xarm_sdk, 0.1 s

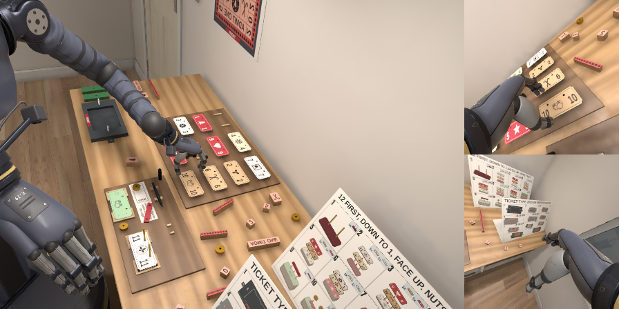R 572 -214 407, 0 0 -100, 100 0 0, 96, tips 15 -12 123, 21 106 124, 4 106 125, -13 107 122, -28 104 102. L 473 375 67, 1 2 -100, -67 -74 -2, 60, tips 15 -9 124, 24 -84 125, 6 -84 125, -10 -40 66, -22 -39 60. Base. Camera 880 -425 882, -24 73 -64, 92 39 10
right.set_servo_cartesian([571.7, -214.2, 407.4, -180.0, 0.0, 90.0])
right.set_gripper_position(850)
right.move_thumb(14.9, -12.0, 123.1)
right.move_index(21.1, 105.6, 124.2)
right.move_middle(3.9, 106.3, 125.3)
right.move_ring(-12.5, 106.7, 121.6)
right.move_little(-28.1, 104.4, 102.2)
left.set_servo_cartesian([473.3, 375.1, 66.6, -178.6, 0.1, -42.3])
left.set_gripper_position(527)
left.move_thumb(14.7, -9.3, 124.5)
left.move_index(23.5, -83.8, 125.4)
left.move_middle(6.5, -84.0, 125.5)
left.move_ring(-9.7, -39.9, 65.8)
left.move_little(-21.5, -38.9, 59.6)
base.move(0.0, 0.0, 0.0)

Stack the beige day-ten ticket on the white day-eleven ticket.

right.set_servo_cartesian([571.6, -214.2, 407.2, -180.0, 0.0, 90.0])
left.set_servo_cartesian([472.6, 374.1, 51.4, -178.3, -0.2, -42.3])
left.set_gripper_position(530)
left.move_thumb(14.7, -9.6, 124.5)
left.move_index(23.5, -83.9, 125.4)
left.move_middle(6.5, -85.0, 125.5)
left.move_ring(-9.8, -39.9, 65.3)
left.move_little(-21.4, -38.9, 59.7)
